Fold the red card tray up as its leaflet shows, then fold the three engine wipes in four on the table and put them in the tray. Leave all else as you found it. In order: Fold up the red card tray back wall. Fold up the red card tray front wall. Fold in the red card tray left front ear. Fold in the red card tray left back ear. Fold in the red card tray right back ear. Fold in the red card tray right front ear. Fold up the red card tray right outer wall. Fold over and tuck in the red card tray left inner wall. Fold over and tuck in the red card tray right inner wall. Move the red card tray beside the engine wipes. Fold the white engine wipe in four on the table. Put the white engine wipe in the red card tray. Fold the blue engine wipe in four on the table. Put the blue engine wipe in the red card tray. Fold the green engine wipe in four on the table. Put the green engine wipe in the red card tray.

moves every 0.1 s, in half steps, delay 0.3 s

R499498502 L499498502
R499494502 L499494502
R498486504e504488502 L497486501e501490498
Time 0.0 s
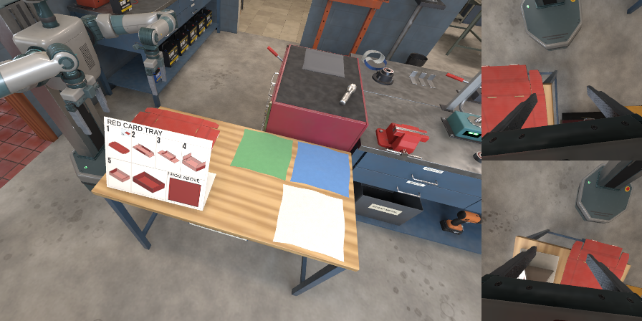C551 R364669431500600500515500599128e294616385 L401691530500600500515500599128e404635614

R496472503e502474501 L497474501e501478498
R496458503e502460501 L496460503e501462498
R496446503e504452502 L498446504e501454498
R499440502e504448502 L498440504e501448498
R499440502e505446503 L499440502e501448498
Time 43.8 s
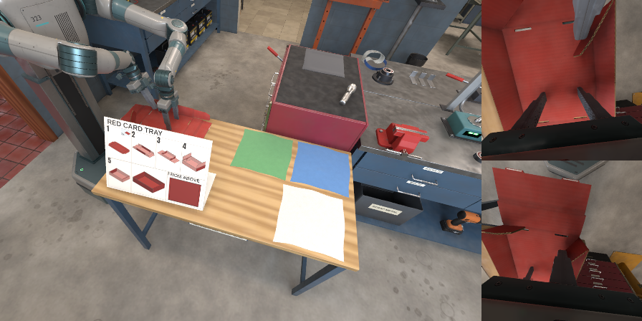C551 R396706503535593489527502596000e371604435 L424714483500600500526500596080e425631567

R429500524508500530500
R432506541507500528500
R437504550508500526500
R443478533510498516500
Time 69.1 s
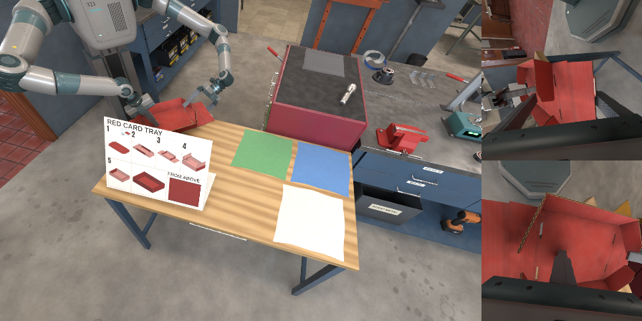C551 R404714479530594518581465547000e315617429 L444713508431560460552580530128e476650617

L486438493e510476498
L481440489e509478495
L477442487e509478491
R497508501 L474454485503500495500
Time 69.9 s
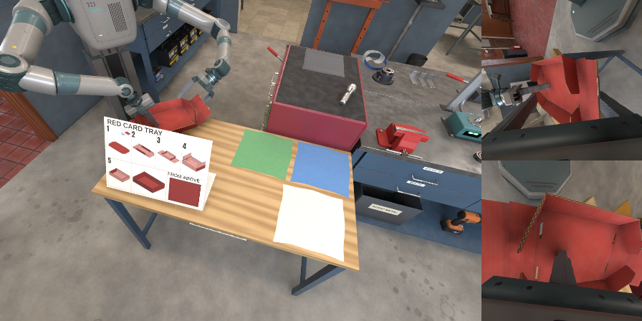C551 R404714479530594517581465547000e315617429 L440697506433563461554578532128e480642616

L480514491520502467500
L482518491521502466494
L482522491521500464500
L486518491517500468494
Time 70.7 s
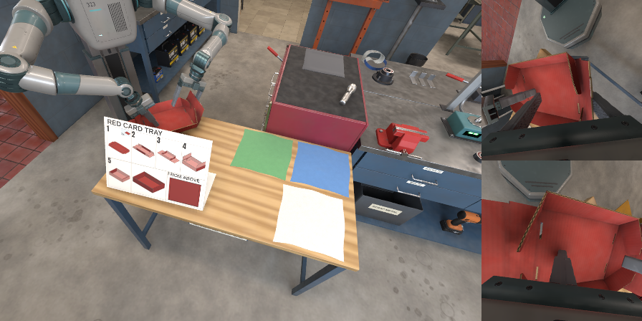C551 R404714479530594518581465547000e315617429 L435701503462590477577545545106e482630600

hold
L493508497507500490494e497486468
L491518496513502477500
L487528494519502469494
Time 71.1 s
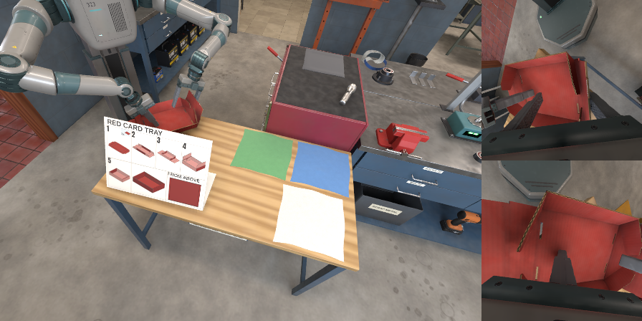C551 R404714479530594517581465547000e315617429 L435701503463590478578543546099e482630599

L489532495520502467500
L489534495517500468494
L490536498517500468500
L490536498518500466497
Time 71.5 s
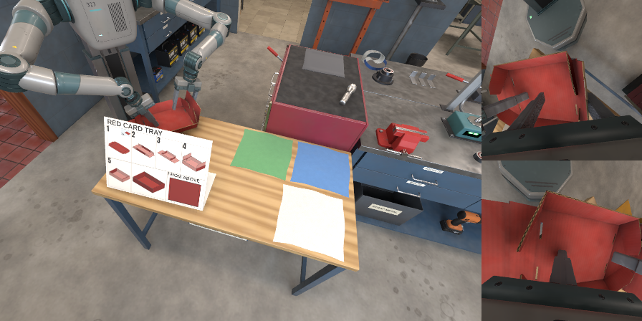C551 R404714479530594517581465547000e315617429 L434704502475596486583529548088e481627592

L492534498520500467500
L495530497514500476500
L498524499509500485500
L499520502
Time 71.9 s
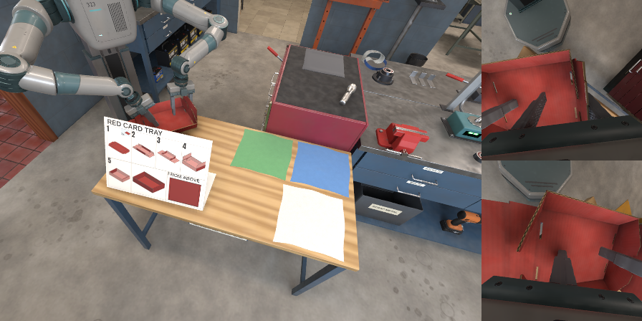C551 R404714479530594517581465547000e315617429 L433711502496600497586505550080e476626576

L499518502
hold
hold
hold
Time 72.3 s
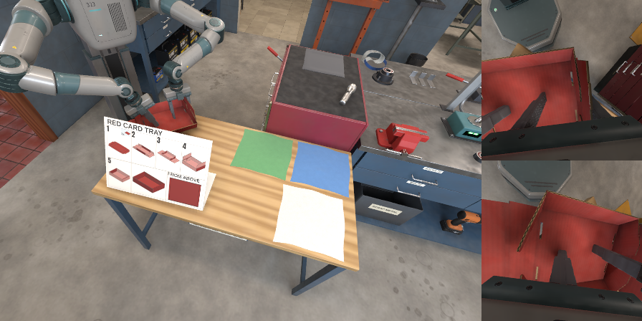C551 R404714479530594517581465547000e315617429 L433714502503600502586497550080e474627571

L499510502
R497506501499500502510
R494476499499500502507
R484440492
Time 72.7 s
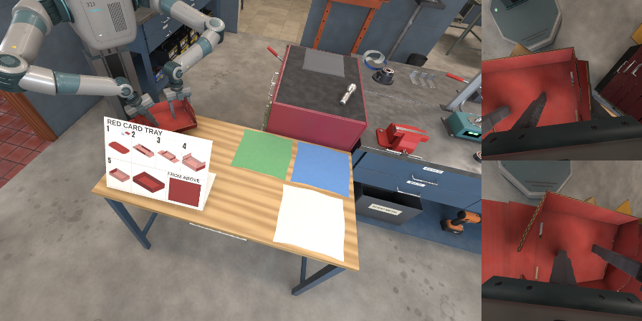C551 R404714479530594517581465547000e315617429 L433714502502600501586498550080e474627572

R482402491500500500505
R480382491500500500513e468424489
R464396483502500496500e441438490
R444418469505500494509e408456488
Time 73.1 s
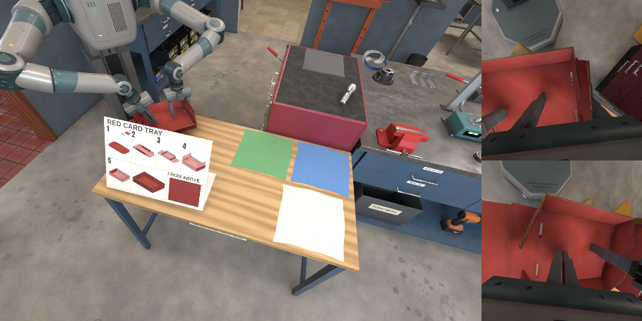C551 R402706478530594517581466547007e313612428 L432714501501600501586499550080e474627572

R422450454507500490500
R408476446508500488508
R402496445509500486500
R400502444509500486507
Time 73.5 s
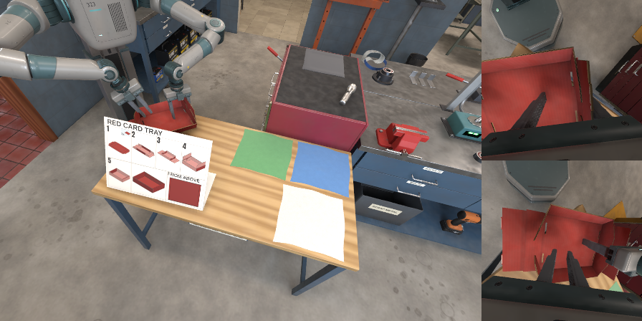C551 R394690473533592519580462546026e298603426 L432714501501600501586499550080e474626572

R402512445509500485500
R404522446509500485503
R409540449509500485500
R417554450509500486500
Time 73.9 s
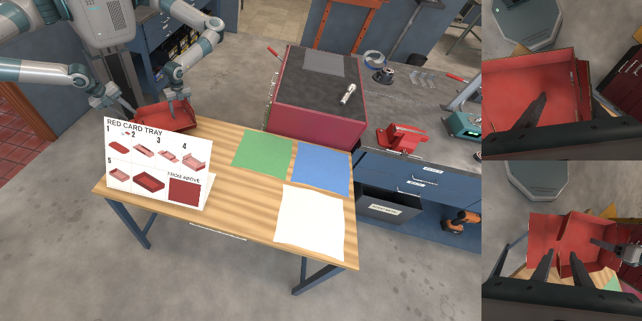C551 R377690463541588523576453544041e271606428 L432714501501600501586499550080e474626572

R424568455509500486500
R430578461507500486500
R449590472505500489500
R472600485503500493503e502536501
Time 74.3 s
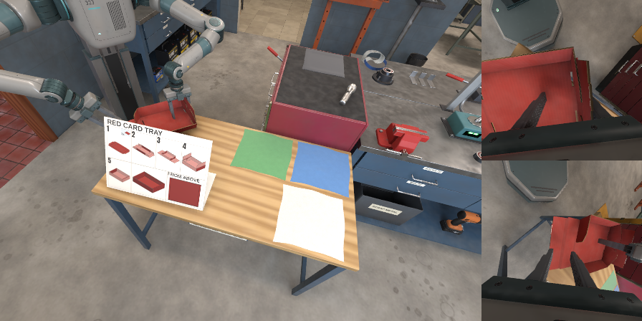C551 R362699455549583529572444541044e251611435 L432714501501600501586499550080e474626572

R502594501
R523578513
R534562521
R536556526
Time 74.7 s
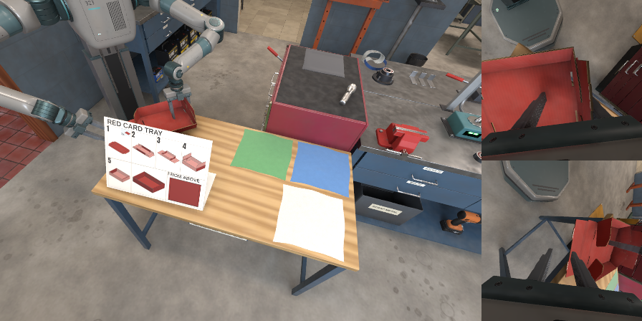C551 R356715451553579531568438539047e248617436 L432714501501600501586499550080e474627572

R526540519
R515522511
hold
hold
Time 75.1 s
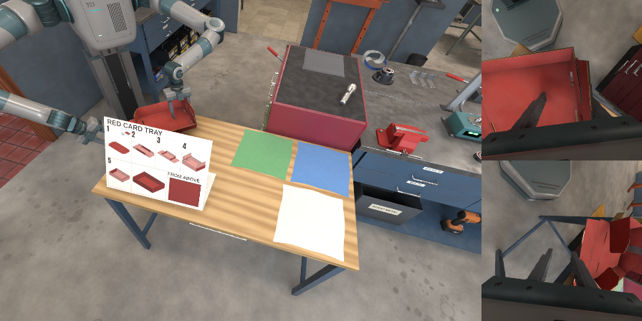C551 R361726454553579531568438540047e257622434 L432714501501600501586499550080e474627572

hold
hold
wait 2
R504496502
hold
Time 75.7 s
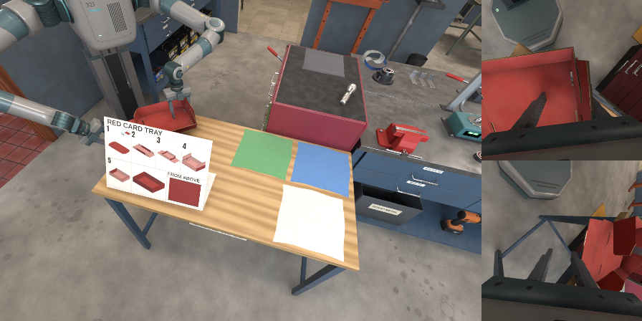C551 R362727455553579531568439540047e258623433 L432714501501600501586499550080e474627572

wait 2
R501490503
R500478504
R502462505
R504446506
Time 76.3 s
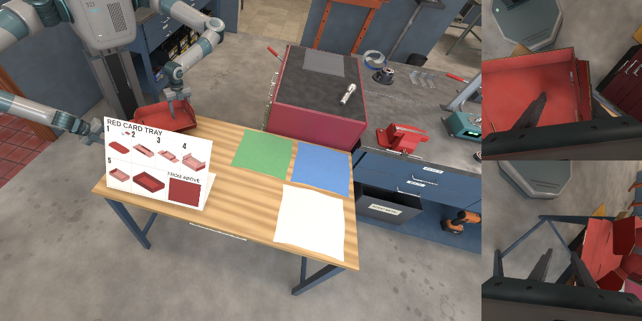C551 R362726454553579531568439540047e258623433 L432714501501600501586499550080e474627572

R511434510
R518426513501500498500e495468497
R528426520503500495500e502474496
R535430523503500493500e507476494
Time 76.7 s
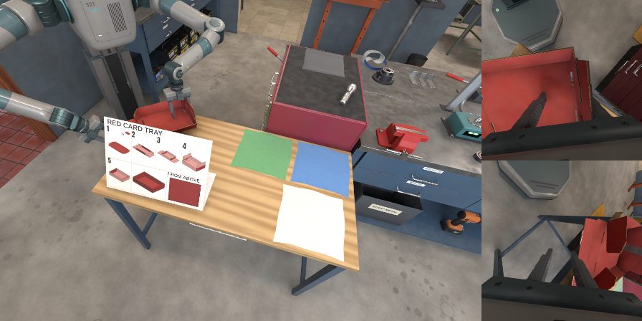C551 R363720455553579531568439540047e255619434 L432714501501600501586499550080e474627572

R545440530505500489500
R553452534509498486500
R556462535510498483500
R558468536511500481500
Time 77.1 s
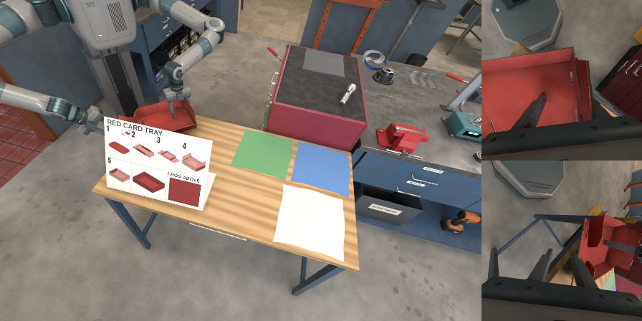C551 R367708458555577532567436539047e256615433 L432714501501600501586499550080e474627572

R558476536511500481500
R555482534510500483500
R541490526
hold
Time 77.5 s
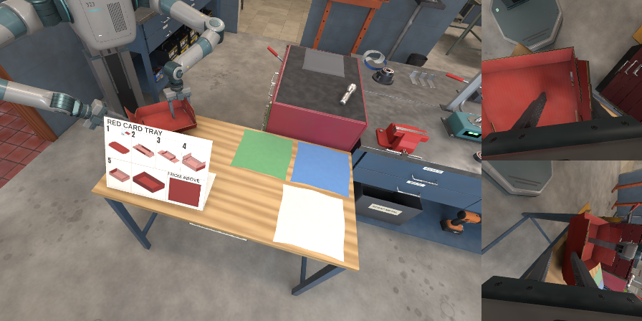C551 R377701463562569536560428535047e259617432 L432714501501600501586499550080e474627572

hold
hold
hold
R499494502502500496500
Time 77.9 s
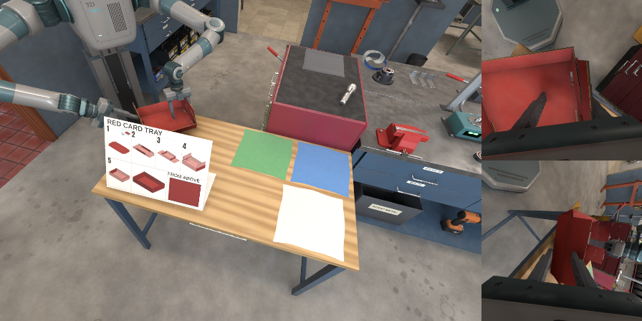C551 R383700467566564539555423532047e262620432 L432714501501600501586499550080e474627572

R497490501503500493500
R500480504503500493500
R509472509503500493500
R525474518
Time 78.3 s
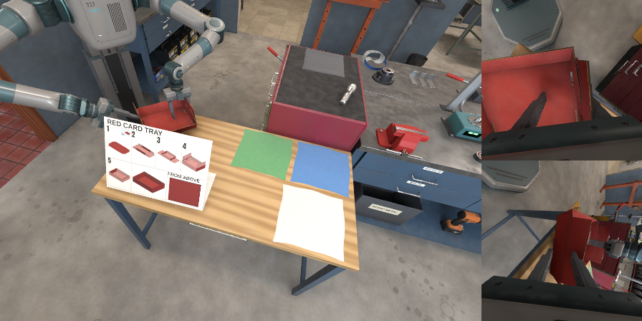C551 R383699467567563539554422532047e261620432 L432714501501600501586499550080e474627572

R537482524e539492487
R543496527e552492484
R537506524
R525508516
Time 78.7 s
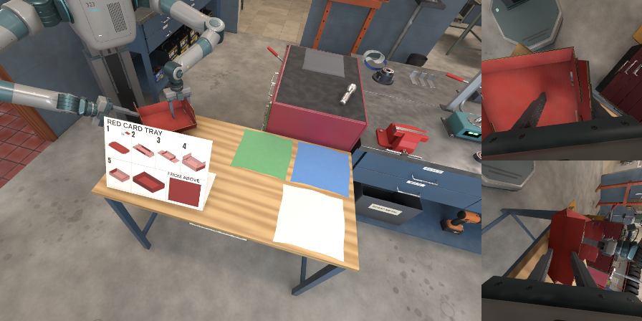C551 R386695469569560540552420531047e262620432 L432714501501600501586499550080e474627572

R513506510
hold
hold
hold
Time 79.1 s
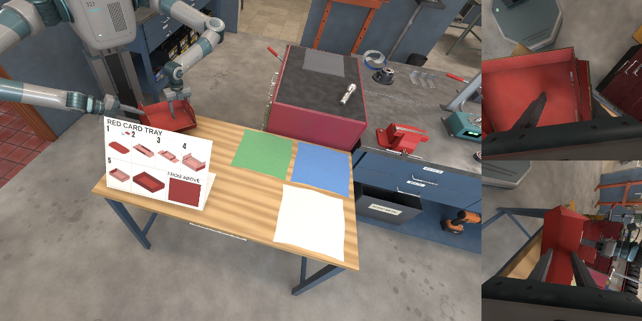C551 R391696471569560540551420530047e268620430 L432714501501600501586499550080e474627572

hold
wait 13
R506504507
R511506510499500502504
R513512510498500504500
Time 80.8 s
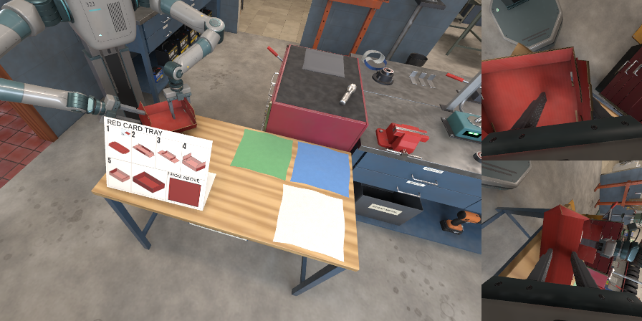C551 R391696471569559540551420530047e268620430 L432714501501600501586499550080e474627572

R513516510496500509500
R509518509490500517500
R507520508485500526500e581438483
R506522507483498532500e585438485
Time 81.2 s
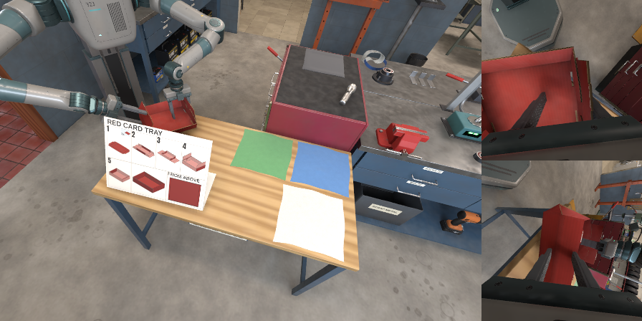C551 R393698472569561540552420531052e272619429 L432714501501600501586499550080e474627572

R504524506479498536497
R502524505477500540500
R501524503477500540500
R499518502482500529500
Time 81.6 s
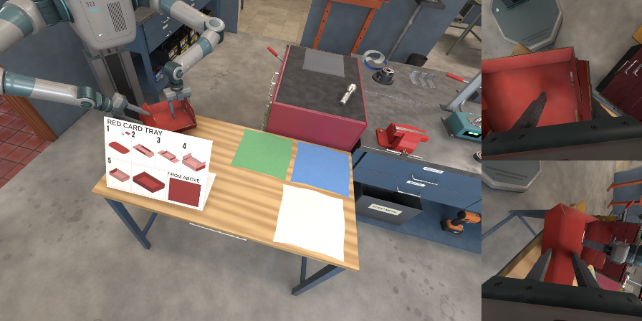C551 R394700473558574534563432537049e284610427 L432714501501600501586499550080e474627572

R497514501490500517500
hold
hold
hold
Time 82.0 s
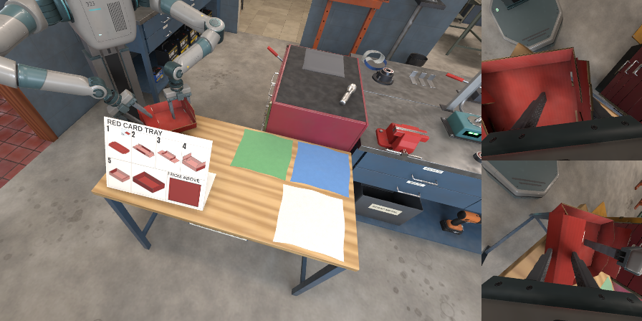C551 R395702474546585526573448543049e295605426 L432714501501600501586499550080e474627572

hold
hold
R494512499497500505497
R492512498497500507500
